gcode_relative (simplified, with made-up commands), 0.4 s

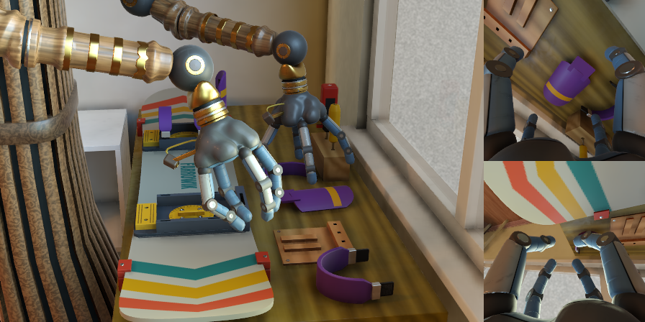R 363 -458 188, 37 -29 -88, 85 49 20, 56, tips 0 -38 179, 38 0 179, 0 38 179, -38 0 179. L 532 -59 107, 13 -13 -98, -99 3 -13, 195, tips 0 109 179, 109 0 179, 0 -109 179, -109 0 178. Base. Camera 233 -1559 743, 9 92 -38, 99 -10 -1

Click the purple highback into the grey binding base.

T1 G91 G1 X0.0 Y0.0 Z0.0 A0.0 B0.0 C0.0 S56.2
T2 G91 G1 X25.6 Y9.4 Z-23.0 A6.0 B6.1 C7.6 S195.4
